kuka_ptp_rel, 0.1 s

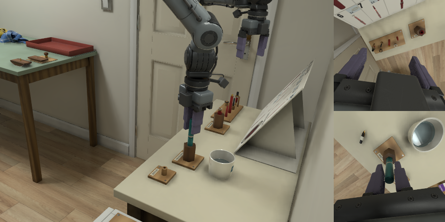R joints 70 17 -126 86 -47 -17 -116, 371 -112 118, 0 0 -100, 100 10 0, 24. L joints -40 5 -3 140 8 -100 -2, 205 246 273, 0 0 -100, 0 -100 0, 94. Torso joints 787. Base. Camera 992 -581 518, -78 47 -41, 50 87 6

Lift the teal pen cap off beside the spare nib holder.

R: PTP_REL {A1 -1.84, A2 1.12, A3 3.30, A4 -0.33, A5 -1.88, A6 -1.42, A7 10.29}
L: PTP_REL {A1 0.05, A2 -0.02, A3 0.05, A4 -0.01, A5 0.02, A6 -0.03, A7 -0.07}
